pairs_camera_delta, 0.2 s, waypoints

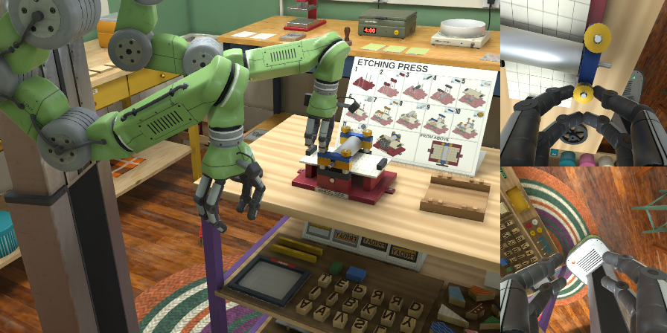R -34 90 1012, 4 90 43, -81 28 -52, 48, tips 18 -32 146, 18 32 147, -18 32 146, -18 -32 147. L 177 -57 1442, -7 88 47, -36 41 -84, 19, tips 19 17 146, 18 -18 147, -18 -6 142, -18 6 142. Base. Camera 715, -4 -90 -43

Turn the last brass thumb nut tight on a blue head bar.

R: position x=+0 y=+0 z=+0 rotation rx=+0.1 ry=+0.5 rz=+0.1 grip=-1 thumb thumb_x=+0 thumb_y=-1 thumb_z=+0 index index_x=+0 index_y=+0 index_z=+0 middle middle_x=+0 middle_y=+0 middle_z=+0 ring ring_x=+0 ring_y=+0 ring_z=+0 | L: position x=-1 y=+1 z=-1 rotation rx=-0.2 ry=-6.4 rz=-3.2 grip=+1 thumb thumb_x=+0 thumb_y=+0 thumb_z=+0 index index_x=+0 index_y=+0 index_z=+0 middle middle_x=+0 middle_y=+0 middle_z=-1 ring ring_x=+0 ring_y=+1 ring_z=+0 | base forward=+0 left=+0 turn_left=+0.0
